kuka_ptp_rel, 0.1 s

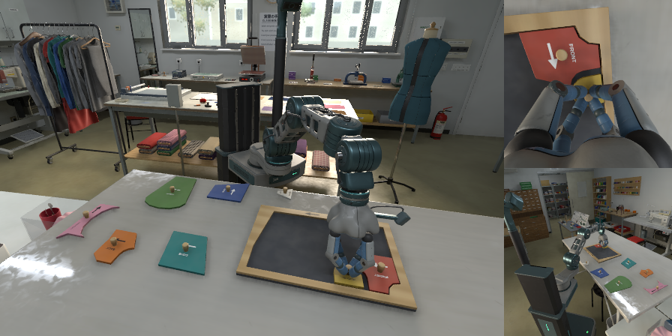R joints 16 4 43 58 4 67 76, 732 -242 39, 20 -10 -98, -18 -98 6, 9, tips 0 -15 156, 16 0 157, 0 13 157, -13 0 157. Torso joints 580. Base. Camera 983 -678 516, -75 49 -45, 55 84 1

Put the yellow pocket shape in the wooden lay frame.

PTP_REL {A1 -0.10, A2 -0.23, A3 1.02, A4 -1.75, A5 0.31, A6 0.72, A7 0.02}
GRIP(0.0)
